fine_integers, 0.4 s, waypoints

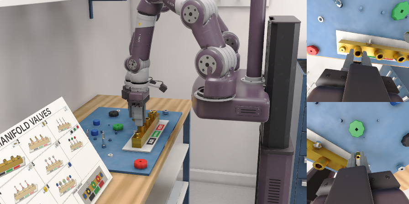R 419 -82 63, 0 1 -100, 73 -69 0, 15. L 345 73 97, 0 0 -100, -4 -100 0, 26. Base. Camera -32 1356 590, 23 -93 -30, -97 -24 -2
41894,-8154,6308,-28818,-12381,-71,1506,34522,7338,9676,-31386,554,-41,2631,0,0,0

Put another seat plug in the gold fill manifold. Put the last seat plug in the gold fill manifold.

39401,-8055,11900,-28747,-12567,-33,1081,40191,8992,10594,-31397,465,-29,2131,19,25,1
